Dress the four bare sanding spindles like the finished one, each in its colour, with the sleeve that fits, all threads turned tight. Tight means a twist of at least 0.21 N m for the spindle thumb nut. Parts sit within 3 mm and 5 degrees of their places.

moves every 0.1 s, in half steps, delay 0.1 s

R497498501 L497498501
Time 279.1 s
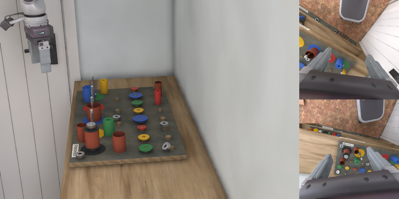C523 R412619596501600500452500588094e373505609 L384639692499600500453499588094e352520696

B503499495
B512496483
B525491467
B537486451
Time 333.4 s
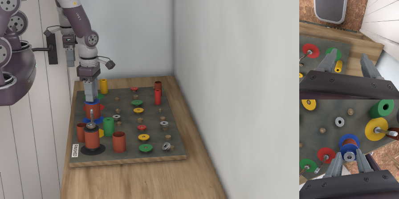C523 R440672659501600500488500401039e412555638 L411662730500600500491500600066e389540717

R499498497500480500500
R498498499501566498500
R498498499501614498500
R498498499500622500500
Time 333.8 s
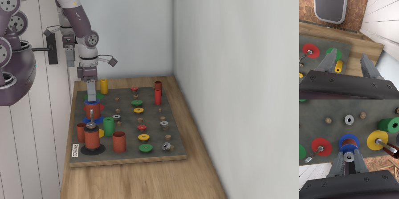C523 R440673659501600500506500400028e412555638 L411662730500600500491500600066e389540717

R498498499500624500500
R498498499501622498500
R498498499501622498500
R500498500500622500500
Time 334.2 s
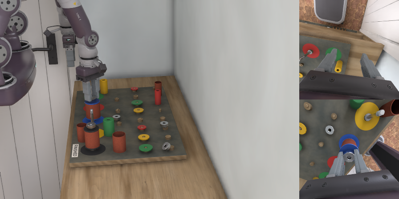C523 R440673659501600500427500432028e412555638 L411662730500600500491500600066e389540717

R500498500502622501500
R500498500501622498500
R500498500501622498500
R500498500501622498500
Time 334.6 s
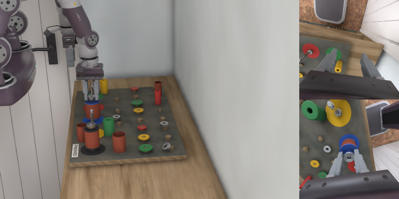C523 R440673659500600500401500513028e412555638 L411662730500600500491500600066e389540717

R500498500501622498500
R500498500501622498500
R500498500501620498500
R500498500501620498500
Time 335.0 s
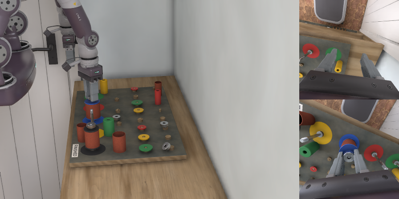C523 R440673659500600500447500585028e412555638 L411662730500600500491500600066e389540717

R500498500501622498500
R500498500500624500500
R500498500500622500500
R500498500498622499500
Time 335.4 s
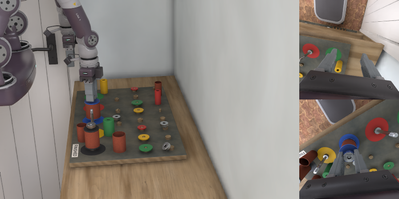C523 R440673659500600500531500595028e412555638 L411662730500600500491500600066e389540717

R500498500499622497500
R500498500501624498500
R500498500501622498500
R500498500501620498500
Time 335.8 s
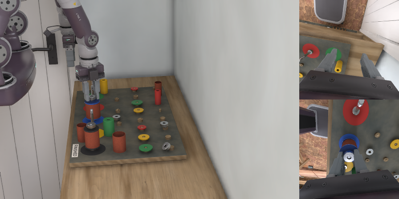C523 R440673659500600500593500536028e412555638 L411662730500600500491500600066e389540717

R500498500501620498500
R498498499501616498500
R498498499501574498500
R498498499500528500500
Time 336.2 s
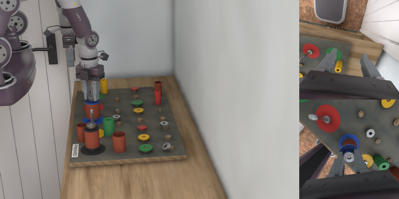C523 R440673659500600500588500453028e412555638 L411662730500600500491500600066e389540717

hold
hold
R498498499501454498511
R498498499501408498500
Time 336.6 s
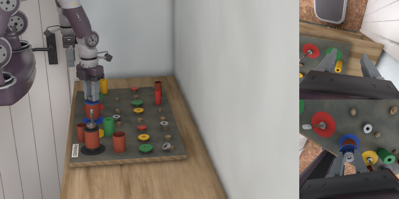C523 R440673659500600500581500442028e412555638 L411662730500600500491500600066e389540717

R498498499500388500500
R498498499500388500500
R499498497500388500500
R498500496500386500500
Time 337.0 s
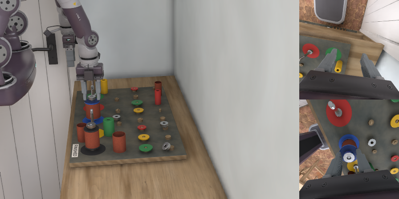C523 R440673659501600501599499510039e412555638 L411662730500600500491500600066e389540717

R498500496500386500500
R497498498500386500500
R498498499500388500500
R498498499500386500500
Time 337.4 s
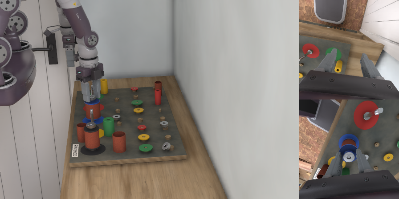C523 R440673659501600501561499579039e412555637 L411662730500600500491500600066e389540717

R498498499498388499500
R498498499498388499500
R499500497499388502500
R499500497499388502500
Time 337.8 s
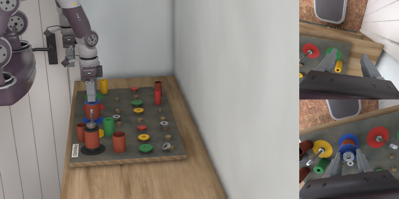C523 R440673659501600500483500599039e412555638 L411662730500600500491500600066e389540717

R499498497500388500500
R498498499500388500500
R497498498500386500500
R498498499500386500500
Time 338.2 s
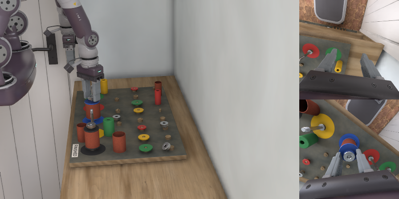C523 R440673659500600500417500555039e412555638 L411662730500600500491500600066e389540717

R498498499500386500500
R499498497500388500500
R498498496500386500500
R498498499500388500500
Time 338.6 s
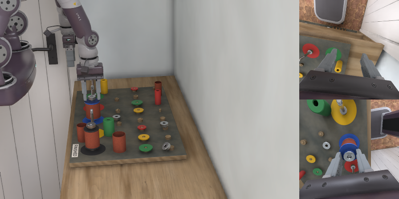C523 R440673659500600500403500477039e412555638 L411662730500600500491500600066e389540717

R498500499500388500500
R498500499500386500500
R499498497500386500500
R499498497500388500500
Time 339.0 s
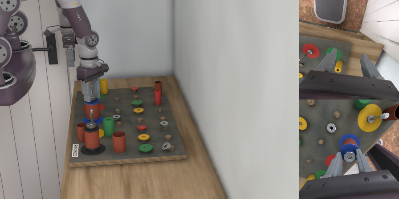C523 R440673659500600500450500413039e412555638 L411662730500600500491500600066e389540717

R497498498500388500500
R497498498500402500480
R498498499500480500500
R499498497500566500500
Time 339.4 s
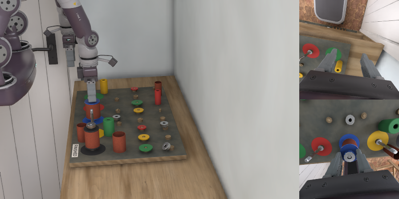C523 R440673659501600500525500403039e412555638 L411662730500600500491500600066e389540717

R499500497501614498500
R498500499501622498500
R498500499501622498500
R497500501500622500500
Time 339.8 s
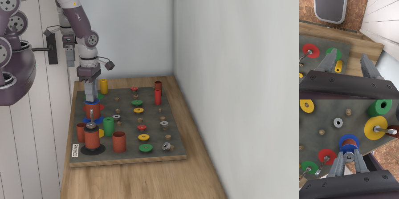C523 R440673659501600500473500404028e412555638 L411662730500600500491500600066e389540717

R497500501500620500500
R497500501501620498500
R499500502501622498500
R499500502501622498500
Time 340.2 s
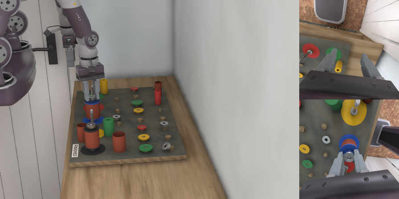C523 R440673659501600500405500469028e412555638 L411662730500600500491500600066e389540717

R499500502501624498500
R499500502501622498500
R500500500501622498500
R500500500501622498500
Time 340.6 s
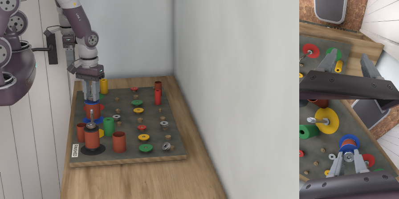C523 R440673659500600500416501554028e412555638 L411662730500600500491500600066e389540717

R500500500501620498500
R500500500501622498500
R500500500501622498500
R500500500501622498500
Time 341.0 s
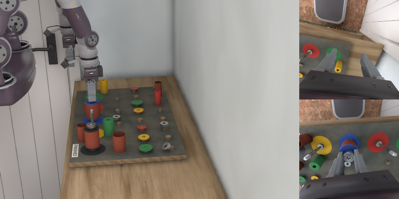C523 R440673659500600500488500599028e412556638 L411662730500600500491500600066e389540717

R500500500501622498500
R500500500501622498500
R500500500501622498500
R500500500501622498500
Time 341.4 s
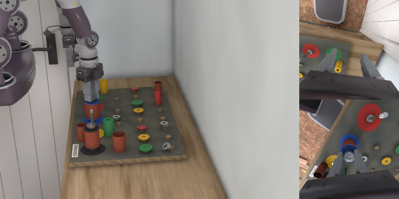C523 R440673659500600500569500573028e412556637 L411662730500600500491500600066e389540717

R500500500501622498500
R500500500501622498500
R498500499501624498500
R498500499498614499500
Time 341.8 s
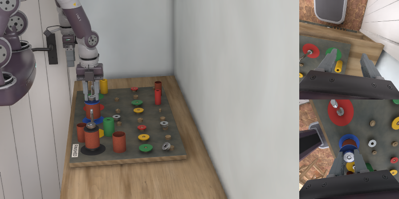C523 R440673659500600500600500505028e412556637 L411662730500600500491500600066e389540717

R498498499498574499500
hold
R498498499501504498500
hold
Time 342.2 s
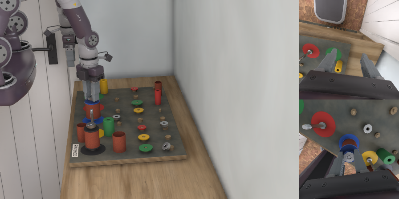C523 R440673659500600500581500442028e412556638 L411662730500600500491500600066e389540717

hold
R498498499500454500511
R498498499500408500500
R498498499500388500500
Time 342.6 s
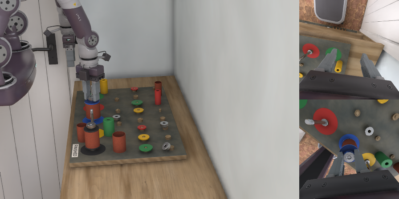C523 R440673659500600500588500452030e412556638 L411662730500600500491500600066e389540717

R499500497500388500500
R499500497500388500500
R499498497500386500500
R497498498500386500500
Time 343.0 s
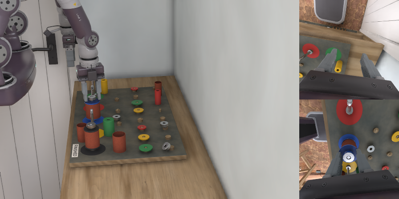C523 R441673659501600500595499530039e412556638 L411662730500600500491500600066e389540717

R497498498500388500500
R498500499500388500500
R498498499500386500500
R499498497499386502500
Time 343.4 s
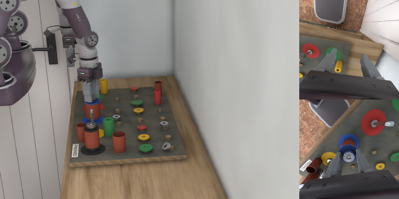C523 R440673659501600500543499590039e412556638 L411662730500600500491500600066e389540717

R499498497499388502500
R498500499500386500500
R498498499500388500500
R498498499500388500500
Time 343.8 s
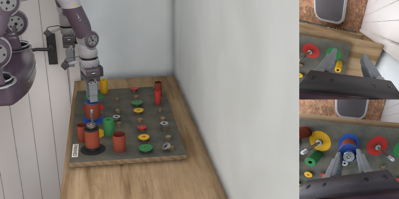C523 R440673659501600500464500593039e412556638 L411662730500600500491500600066e389540717

R499498497500386500500
R498500496500388500500
R498498499500386500500
R498498499500388500500
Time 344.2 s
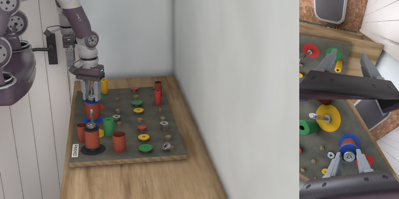C523 R440673659501600500404500528039e412556638 L411662730500600500491500600066e389540717

R498498499500386500500
R498500496500386500500
R498498499500388500500
R498498499500388500500
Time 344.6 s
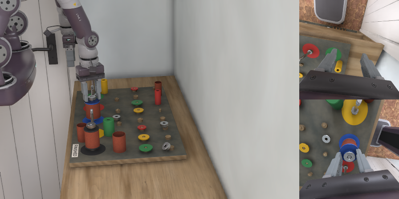C523 R440673659500600500409501458039e412556638 L411662730500600500491500600066e389540717

R498498499500388500500
R499498497500388500500
R499498497500388500500
R498498499500386500500
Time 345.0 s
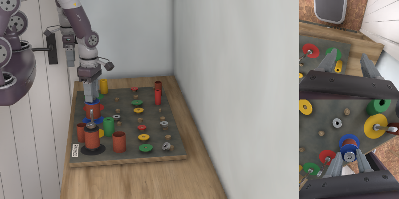C523 R440673659500600500478500402039e412556638 L411662730500600500491500600066e389540717

R497500498500402500480
R498500499501480498500
R499498497501568498500
R498498499501614498500
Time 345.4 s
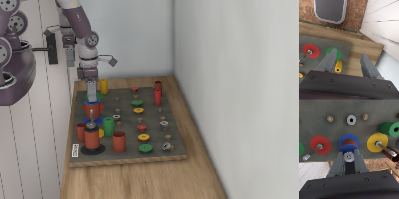C523 R440673659501600500516500401029e412556638 L411662730500600500491500600066e389540717

R498498499500622500500
R498498499502620501500
R498498499501624498500
R498498499501622498500
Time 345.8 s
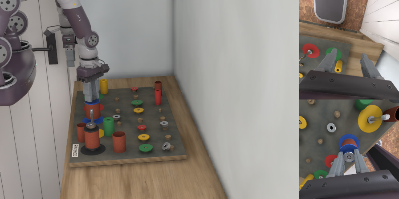C523 R440673659500600500444500417029e412556638 L411662730500600500491500600066e389540717

R500498500501622498500
R500498500501622498500
R500498500501622498500
R500498500501622498500
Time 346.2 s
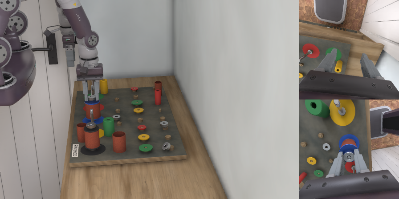C523 R440673659500600500400500502029e412556638 L411662730500600500491500600066e389540717

R500498500501622498500
R500498500501622498500
R500498500501622498500
R500498500501624498500
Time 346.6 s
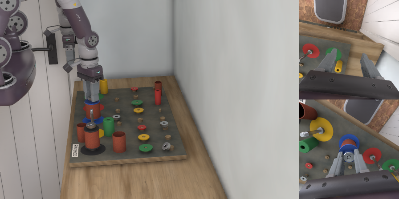C523 R440673659500600500437500578029e412556638 L411662730500600500491500600066e389540717

R500498500501624498500
R500498500501624498500
R500498500501622498500
R500498500500622500500
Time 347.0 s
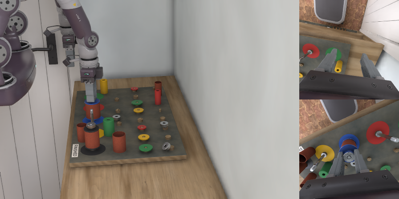C523 R440673659500600500521500598029e412556637 L411662730500600500491500600066e389540717

R500498500500622500500
R500498500500624500500
R500498500498622499500
R500498500498620499500
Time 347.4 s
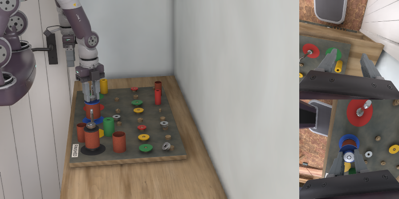C523 R440673659500600501583500555029e412556638 L411662730500600500491500600066e389540717

R500498500501622498500
R500498500501622498500
R498498499501614498500
R498498499501574498500
